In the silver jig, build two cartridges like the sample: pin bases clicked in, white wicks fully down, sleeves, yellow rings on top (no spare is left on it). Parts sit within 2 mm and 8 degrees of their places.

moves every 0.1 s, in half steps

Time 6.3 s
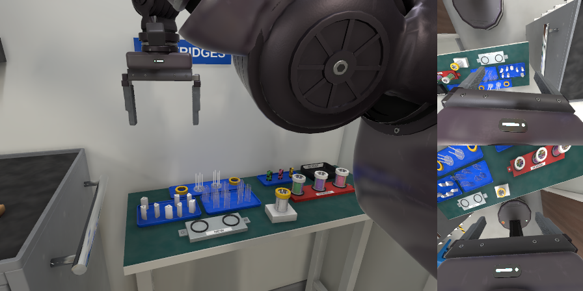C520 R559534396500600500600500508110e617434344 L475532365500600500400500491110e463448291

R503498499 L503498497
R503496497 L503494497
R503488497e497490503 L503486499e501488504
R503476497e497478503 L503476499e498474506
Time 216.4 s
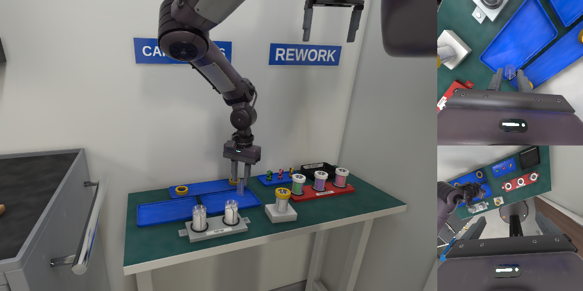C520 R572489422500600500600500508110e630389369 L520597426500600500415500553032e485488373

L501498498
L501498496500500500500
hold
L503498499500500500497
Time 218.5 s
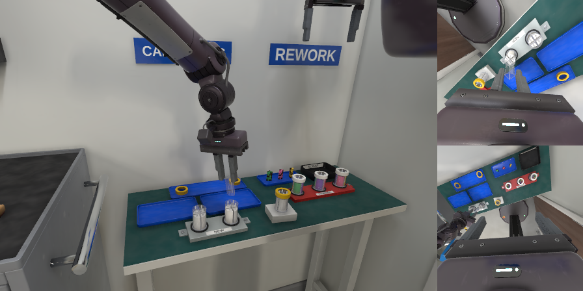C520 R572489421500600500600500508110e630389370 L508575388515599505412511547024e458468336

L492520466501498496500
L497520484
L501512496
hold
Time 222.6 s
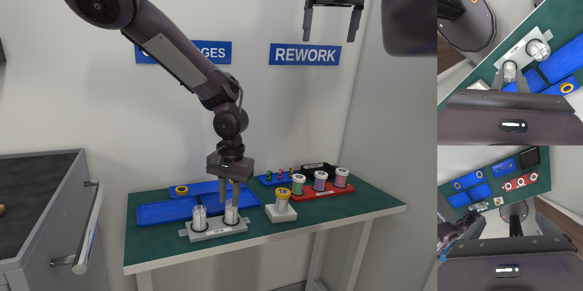C520 R572489421500600500600500508110e630389370 L509590386501600502412500547024e462477345

L503508499
L503508499501500498500
L503508499501500498500
hold
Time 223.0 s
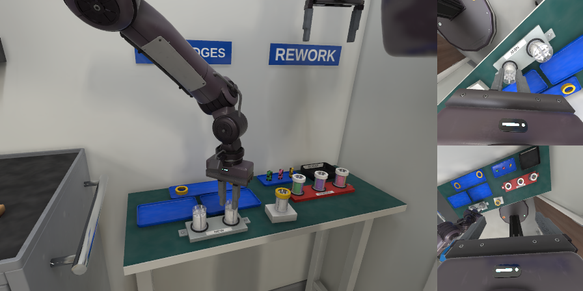C520 R572489422500600500600500508110e630389370 L509593386502600503412500547024e462477344

hold
hold
L501498498500500500507
hold
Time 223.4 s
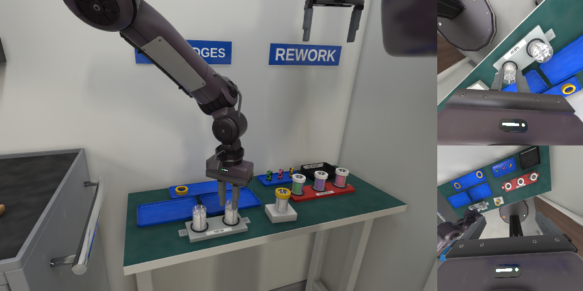C520 R572489421500600500600500508110e630389370 L509592386502600503412501547024e462477344

hold
L503498499
hold
hold
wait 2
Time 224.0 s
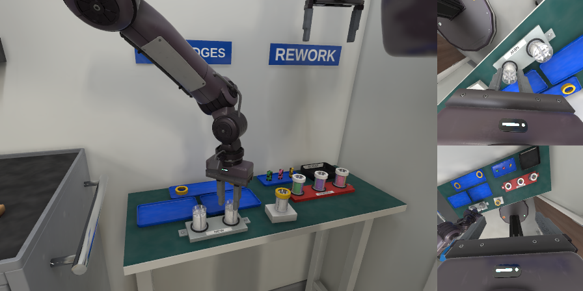C520 R572489422500600500600500508110e630389370 L509592386502600503412501547031e462477344

L499478496502500501520
L499460504502498501500
L506468542503488499500
L513486578505478497500
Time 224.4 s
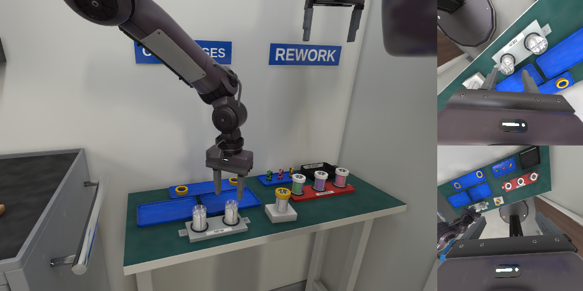C520 R572489421500600500600500508110e630389370 L509587392502600505409500541051e462475344

L518494598507474498500
L516498602507474498500
L516498602509476499500e533518556
L517496600509476499500
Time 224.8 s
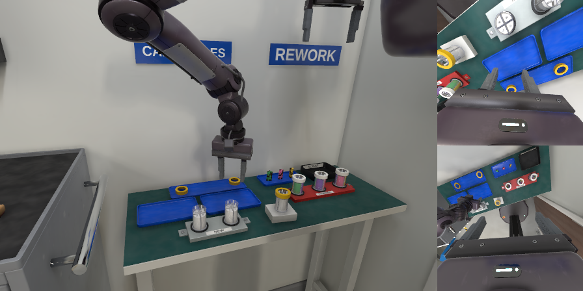C520 R572489422500600500600500508110e630389370 L513587415502599511403500523051e468480356

L516496597509474499500
L515500599509474499500
L517508600511474499500
L514518595510474501500
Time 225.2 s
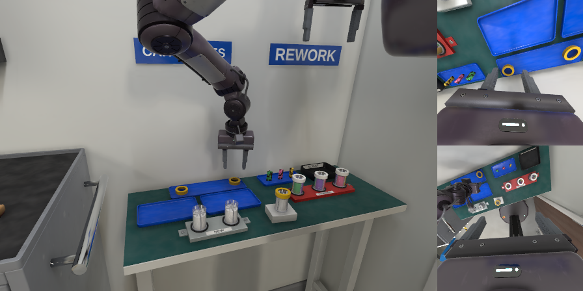C520 R572489421500600500600500508110e630389370 L516588438501598518400500503051e478485367

L512538575508480500500
L509556553504488499500e563526541
L504558526
L503548511
